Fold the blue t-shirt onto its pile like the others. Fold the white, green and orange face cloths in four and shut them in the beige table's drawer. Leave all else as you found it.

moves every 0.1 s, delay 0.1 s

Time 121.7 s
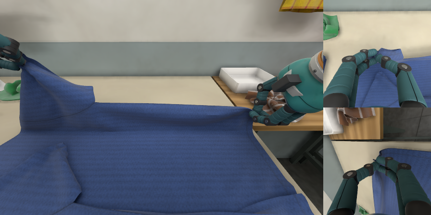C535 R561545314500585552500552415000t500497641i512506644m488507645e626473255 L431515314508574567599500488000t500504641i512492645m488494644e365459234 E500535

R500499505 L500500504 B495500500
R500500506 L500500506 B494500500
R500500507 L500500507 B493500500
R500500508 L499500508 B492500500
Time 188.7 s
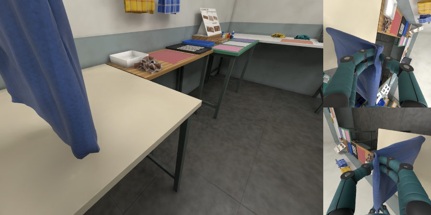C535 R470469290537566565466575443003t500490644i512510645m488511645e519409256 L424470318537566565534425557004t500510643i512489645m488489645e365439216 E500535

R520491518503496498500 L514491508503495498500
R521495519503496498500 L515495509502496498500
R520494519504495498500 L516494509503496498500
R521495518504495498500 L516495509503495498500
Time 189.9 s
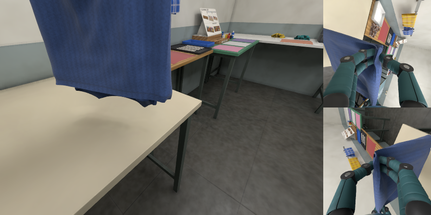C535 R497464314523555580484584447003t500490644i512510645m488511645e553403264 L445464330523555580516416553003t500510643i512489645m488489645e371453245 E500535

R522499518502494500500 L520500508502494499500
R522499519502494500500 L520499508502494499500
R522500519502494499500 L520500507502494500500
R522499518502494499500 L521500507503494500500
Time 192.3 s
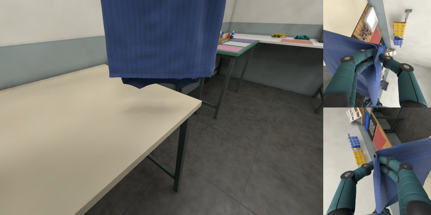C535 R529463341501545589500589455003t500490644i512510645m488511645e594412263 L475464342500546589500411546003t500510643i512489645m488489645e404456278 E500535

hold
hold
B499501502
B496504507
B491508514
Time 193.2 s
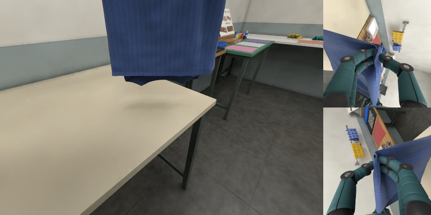C535 R529463341500545589500589455003t500490644i512510645m488511645e596412262 L475464342500546589500411546003t500510643i512489645m488489645e406456281 E500535

B471526545
B468528550
B465530554
B463532557
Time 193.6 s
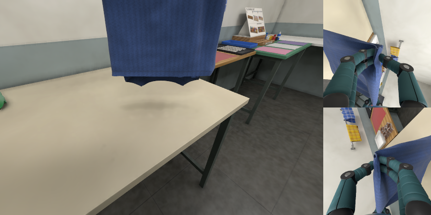C535 R529463342501546589500589454003t500490644i512510645m488511645e597412262 L475464342500546589500411546003t500510643i512489645m488489645e407456282 E500535

B461533560
B460534562
B460535563
B460535563
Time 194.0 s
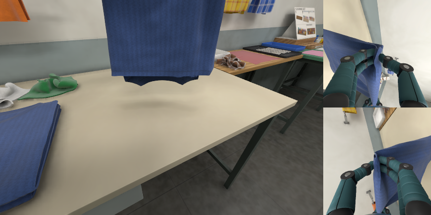C535 R529463341501546589500589454003t500490644i512510645m488511645e598412262 L475464342500546589500411546003t500509643i512489645m488489645e408456282 E500535

B460535562
B460534561
B462533559
B464531556
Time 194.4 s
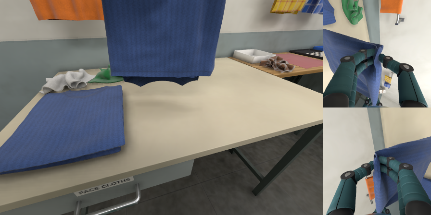C535 R529463341501546589500589454003t500490644i512510645m488511645e597412262 L475464342500546589500411546003t500509643i512489645m488489645e408456282 E500535

B466529552
B469527547
B473524543
B477521538
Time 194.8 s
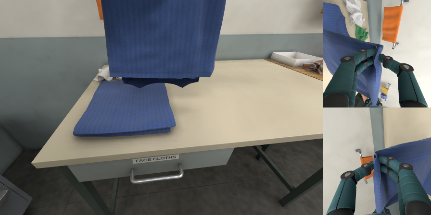C535 R529463341501545589500589455003t500490644i512510645m488511645e597412263 L475464342500546589500411546003t500509643i512489645m488489645e407456281 E500535

B481518531
B484515524
B488511518
B493507512
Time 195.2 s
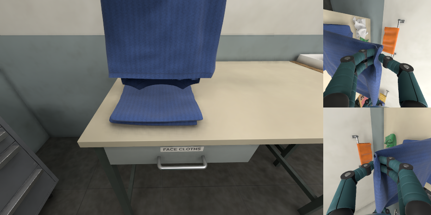C535 R529463341501545589500589455003t500490644i512510645m488511645e595412263 L475464342500546589500411546003t500509643i512489645m488489645e405456280 E500535

hold
hold
hold
hold
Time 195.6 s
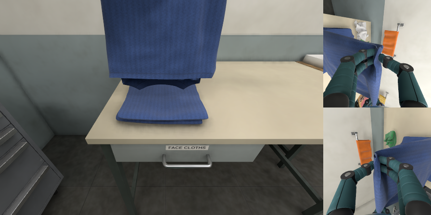C535 R529463341501546589500589454003t500490644i512510645m488511645e594412262 L475464342500546589500411546003t500509643i512489645m488489645e404456278 E500535

hold
hold
hold
hold
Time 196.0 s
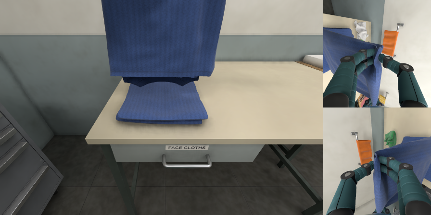C535 R529463341501545589500589455003t500490644i512510645m488511645e594412263 L475464342500546589500411546003t500509643i512489645m488489645e404456278 E500535

hold
hold
hold
L500500500
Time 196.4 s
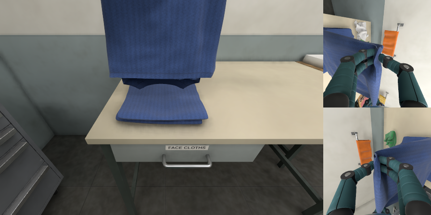C535 R529463341501545589500589455003t500490644i512510645m488511645e594412263 L475464342500546589500411546003t500509643i512489645m488489645e404456278 E500535

hold
E500493
E500477
E500462
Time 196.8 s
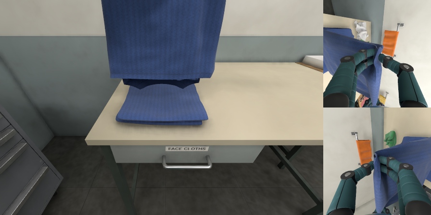C535 R529464341501545589500589455003t500490644i512510645m488511645e594413262 L475464341500546589500411546003t500509643i512489645m488489645e404456278 E500535

E500461
hold
hold
hold
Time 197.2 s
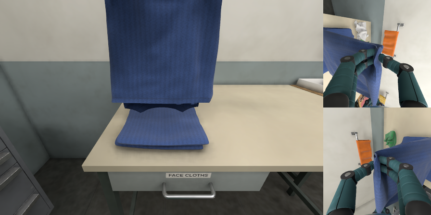C526 R529467340501545589500589455003t500490644i512510645m488511645e594416261 L475468340500546589500411546003t500509643i512489645m488489645e404459277 E500526

hold
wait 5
R500500505 L500500505
R500500511 L500500511
R500500518 L500500518
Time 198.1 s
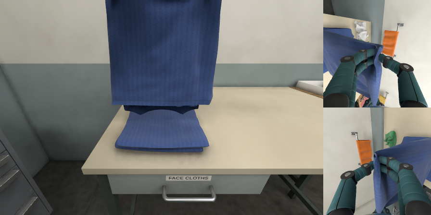C526 R529467341501545589500589455003t500490644i512510645m488511645e594416261 L475468341500546589500411546003t500509643i512489645m488489645e404460277 E500526

R501500522 L500500522
R501500524 L501499524
R500500524 L501499524
R500499523 L501499524
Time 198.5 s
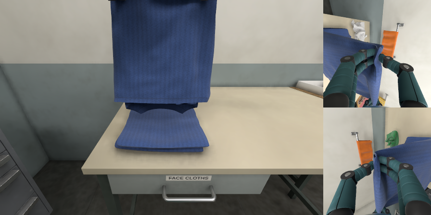C526 R530467350501546589500589454003t500490644i512510645m488511645e592418264 L475468350500546589500411546003t500509643i512489645m488489645e406460278 E500526

R500500523 L500499524
R500500524 L500499523
R501499524 L500499523
R501499523 L501500524
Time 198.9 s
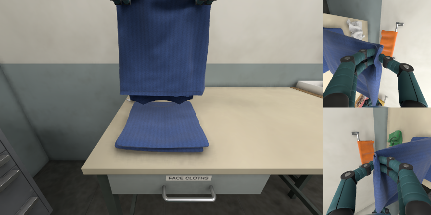C526 R530467361501546589500589454003t500490644i512510645m488511645e589421268 L475468361500546589500411546003t500509643i512489645m488489645e410461280 E500526

R501499523 L501500524
R500500524e488504507 L500500524
R500500524 L500499524501501499500
R500499523501500500500 L500499523
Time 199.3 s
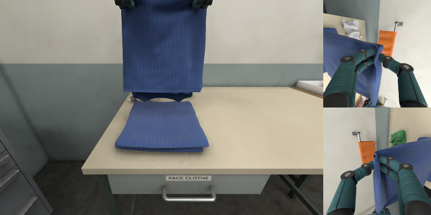C526 R530467371501546589500589454003t500490644i512510645m488511645e584424271 L475468372500546589501411546003t500509643i512489645m488489645e415461282 E500526

R500500523 L500499523
R500500524 L500499524
R500500524 L501500524
R500501523 L501501524
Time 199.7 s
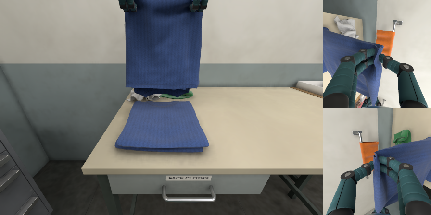C526 R530467382501546589500589454003t500490644i512510645m488511645e579428275 L475468382501546589500411546003t500509643i512489645m488489645e421461284 E500526

R500502523 L500501523501500500500
R500503524 L500503523
R501505523 L500505523
R500508521 L500508522
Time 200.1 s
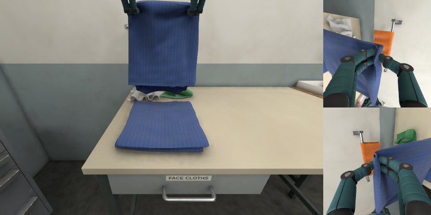C526 R530468392501546589500589454003t500490644i512510645m488511645e572434279 L475469393501546589501411546003t500509643i512489645m488489645e429460285 E500526

R500512518 L501511518
R500517509499500500500 L500517509499500500500
R500521500 L500521500
R500522495499500500500 L500523494498500500500
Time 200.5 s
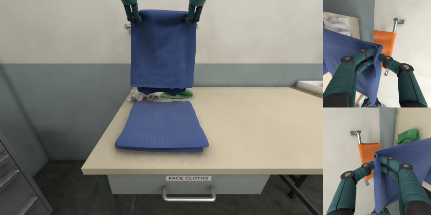C526 R530474400501547588500588453003t500490644i512510645m488511645e566441283 L476474400501546589501411546003t500509643i512489645m488489645e436461286 E500526

R500523493498500500500e504501500 L500523492
R500522492 L499523492499500500500
R500522491498500500500 L499523492498499500500
R501523491 L500522491
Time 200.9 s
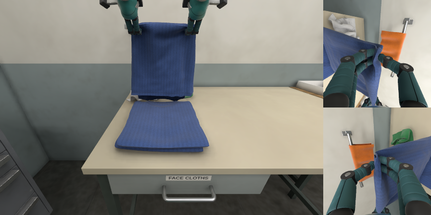C526 R530484397501548588500588452003t500490644i512510645m488511645e568442283 L476485397501548588501412548003t500509643i512489645m488489645e432467286 E500526

R501522490499500500500 L501522490499500500500
R500521488499500500500 L500521489498500500500
R499519486499500500500 L499519487
R499519485498500500500 L499518485e485508496
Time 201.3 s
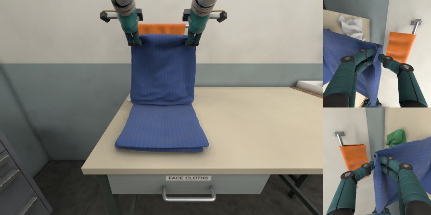C526 R530493392501550587500587450003t500490644i512510645m488511645e571444283 L476494393500550586501414550003t500509643i512489645m488489645e428472285 E500526

R500519484 L500519484499500500500
R500517483 L500517483
R500517483499500500500 L500518482499500500500
R500516483 L499517483499500500500
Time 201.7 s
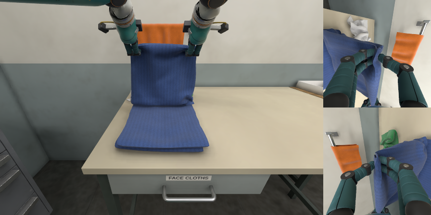C526 R530502385501551586499586449003t500490644i512510645m488511645e575445283 L476502386500551586501414551003t500509643i512489645m488489645e422477284 E500526

R500516482 L500516483
R500516482499500500500 L500516482499500500500
R500516482 L499516482
R500515482e505501499 L499516482499500500500
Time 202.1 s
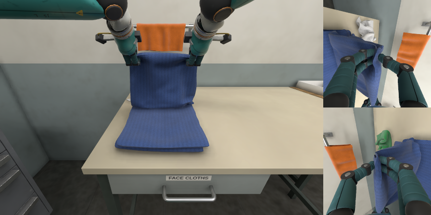C526 R530509378501552585499585448003t500490644i512510645m488511645e579447282 L476509378500552585501415552003t500509643i512489645m488489645e417481281 E500526

R500516481499500500500 L500516482
R500515482 L500515482499500500500
R500516482499500499500 L500516481
R500516481 L500515482
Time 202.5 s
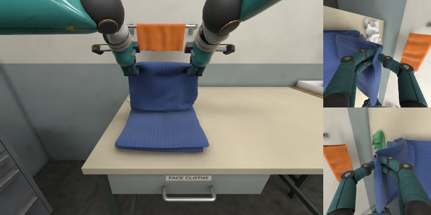C526 R530516369501553585499585447003t500490644i512510645m488511645e582448282 L475517370500553585501415553003t500509643i512489645m488489645e413486279 E500526

R500515482499500500500 L500515482499500500500
R500512485 L500513485
R500510488 L500510488
R500508491 L499507491
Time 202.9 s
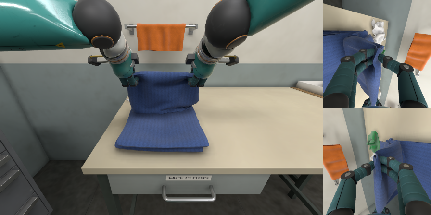C526 R530522362501554584499584446003t500490644i512510645m488511645e584450282 L475523362501554584501416554003t500509643i512489645m488489645e410490277 E500526

R500505494 L499506494
R500502497
hold
hold
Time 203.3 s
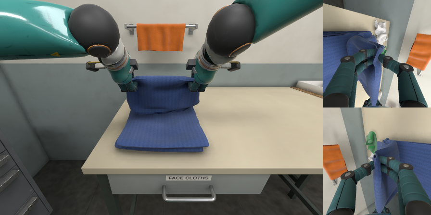C526 R530524359501554584499584446003t500490644i512510645m488511645e585452282 L475525359500554584501416554003t500509643i512489645m488489645e409492275 E500526

hold
hold
R500500500
R501500500
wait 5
R500503497 L500503497
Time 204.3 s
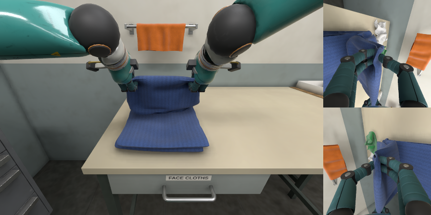C526 R530524359501554584499584446003t500490644i512510645m488511645e585452282 L475525359500554584501416554003t500509643i512489645m488489645e409492276 E500526

R500506494499500500500 L500506493499500500500
R500510490 L500509490e497502497
R500511488499500500500 L500511488499500500500e496502497
R500512487 L499513487e495500498
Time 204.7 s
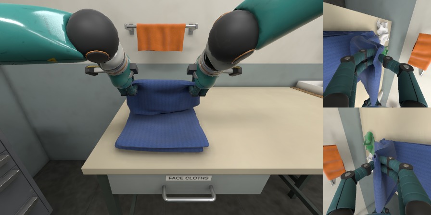C526 R530528355501555584499584445003t500490643i512510645m488511645e585453282 L475528356501554584501416554003t500509643i512489645m488489645e408493275 E500526

R500513486499500500500 L499514486498500500500e495495500
R500512486499500500500 L500512487e496490501
R500512487499500500500 L500512486e497489502
R499513486 L500513486499500500500e498488503
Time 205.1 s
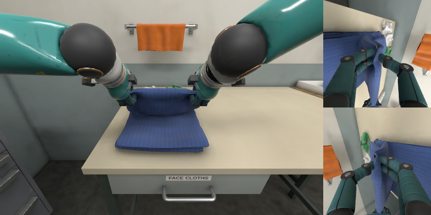C526 R530533349501556583499583444003t500490643i512510645m488511645e586456282 L475534350501556583501417556003t500509643i512489645m488489645e406491274 E500526

R500513486499500499500 L499513486498500500500e499487503
R500512486498500500500 L499512487e501486504
R500512486 L500513486498500500500e503486505
R500513486499500500500 L500513486e504485506
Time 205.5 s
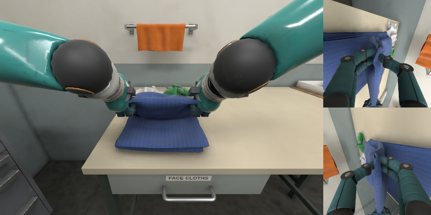C526 R530539343501557582499582443003t500490643i512510645m488511645e586459282 L475540344501557582501418557003t500509643i512489645m488489645e406485276 E500526

R500512486 L500511486499499500500e506482506
R500512486499499500500m500480491 L500512485e509481507
R499511485 L500511485499500500500e511479508
R500513485499500500500 L500512485498500500500e513480508
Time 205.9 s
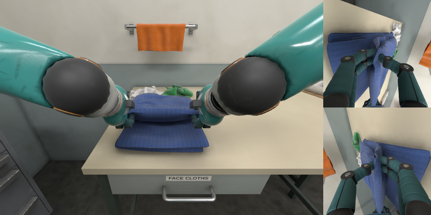C526 R530544337500558581499581442003t500490643i512510645m488511645e587462282 L475545337501558582501418558003t500509643i512489645m488489645e409478278 E500526

R500512486499500500500 L499512486e515480508
R500511486 L499511486e518481508
R500512485499500499500 L500512485498500500500e519483507
R500511485 L499511486e520485507
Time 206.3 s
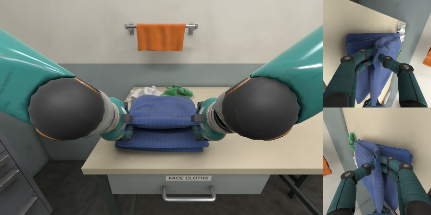C526 R530549330500559581499581441003t500490643i512510645m488511646e586466282 L475550331501559581501419559003t500509643i512489645m488489646e415469282 E500526

R500510485499500500500 L499510486e521488506
R500510487 L500510487499499501500e519492505
R500506491 L500506491e515493503
R500505493499500500500 L499506492e510496502
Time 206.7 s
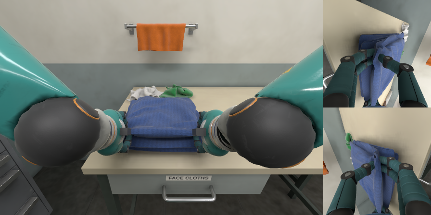C526 R530554325501560580500580440003t500490643i512510645m488511646e586470282 L475554325501560580501420560003t500509643i512489645m488489646e424464285 E500526

R500504494 L499504494499500500500e506498501
Ri500481491 Le503498501
R500501499
hold
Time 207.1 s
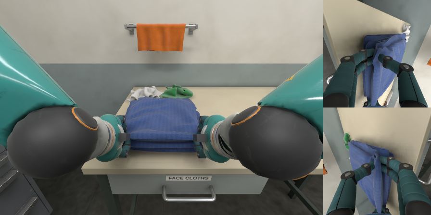C526 R530555323501561579499579439003t500490643i512510645m488511646e586471282 L475556323501561580501420561003t500509642i512489645m488489646e427463285 E500526

hold
Rt500524486
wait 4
R500500497 L500501496
R500501493 L500501493e506498501
